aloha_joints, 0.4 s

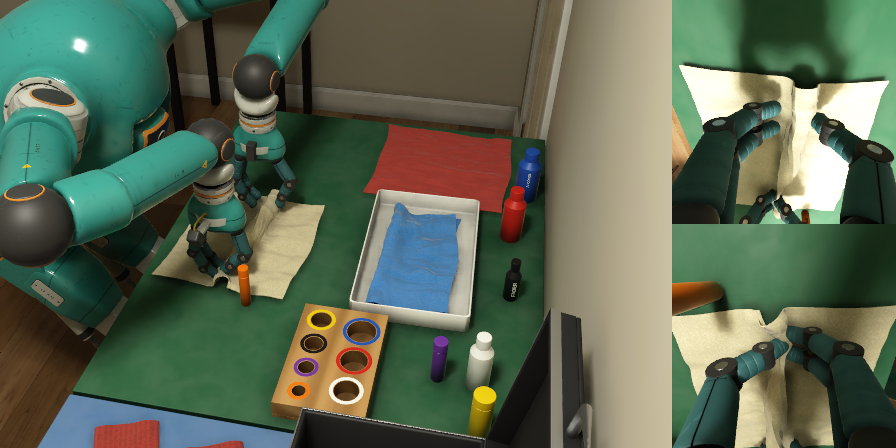R joints 107 94 -72 142 96 -81 -103, 360 -246 15, -1 -1 -100, -100 6 1, 0, tips 0 -4 141, 12 7 144, -12 8 144. L joints 142 33 -93 108 -72 72 98, 373 -71 35, -3 0 -100, 100 -5 -3, 29, tips 0 35 146, 12 -11 147, -12 -11 146. Torso joints 299. Base. Camera 738 -1136 847, -17 77 -62, 98 21 0
[2.473, 0.571, -1.629, 1.887, -1.256, 1.248, 1.708, 0.23, 0.000, 0.035, 0.146, 0.012, -0.011, 0.147, -0.012, -0.011, 0.146, 1.870, 1.647, -1.252, 2.477, 1.669, -1.422, -1.804, 0.00, 0.000, -0.004, 0.141, 0.012, 0.007, 0.144, -0.012, 0.008, 0.144, 0.299, 0.000, 0.000, 0.000]

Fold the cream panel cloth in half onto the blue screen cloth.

[2.466, 0.563, -1.637, 1.907, -1.274, 1.232, 1.734, 0.24, 0.000, 0.036, 0.146, 0.012, -0.011, 0.147, -0.012, -0.011, 0.147, 1.868, 1.647, -1.254, 2.478, 1.667, -1.421, -1.804, 0.00, 0.000, 0.001, 0.139, 0.012, -0.003, 0.139, -0.012, -0.002, 0.139, 0.298, 0.000, 0.000, 0.000]
